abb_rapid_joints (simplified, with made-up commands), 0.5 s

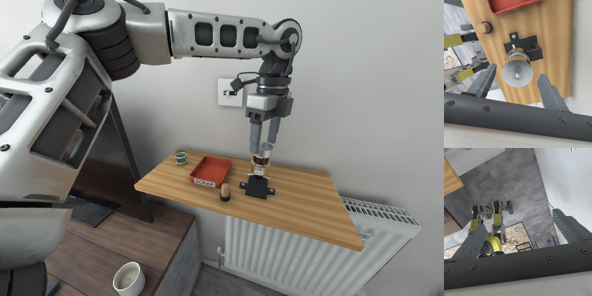R joints -4 146 18 67 142 -115 1, 341 -390 1299, 0 0 -100, 0 -100 0, 110. L joints 133 21 -118 80 -50 89 121, 468 109 1105, 0 0 -100, 95 -30 0, 70. Torso joints 368. Base. Head 28 28. Camera 121 43 1270, 78 42 -47, 47 -88 0
T_ROB_R: MoveAbsJ [-4.1,146.1,18.3,66.6,142.4,-115.2,1.1], v10, fine, tool0;
T_ROB_R: g_MoveTo 110.0;
T_ROB_L: MoveAbsJ [132.7,21.2,-118.4,80.1,-49.7,88.9,120.6], v10, fine, tool0;
T_ROB_L: g_MoveTo 70.1;
Set_torso [368.3];
Set_base [0.0,0.0,0.0];
Set_head [28.2,27.9];

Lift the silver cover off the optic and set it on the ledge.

T_ROB_L: MoveAbsJ [132.2,22.0,-118.8,82.2,-50.7,86.9,121.4], v30, fine, tool0;
T_ROB_L: g_MoveTo 30.1;
Set_base [-0.2,0.0,0.0];
Set_head [28.0,27.9];
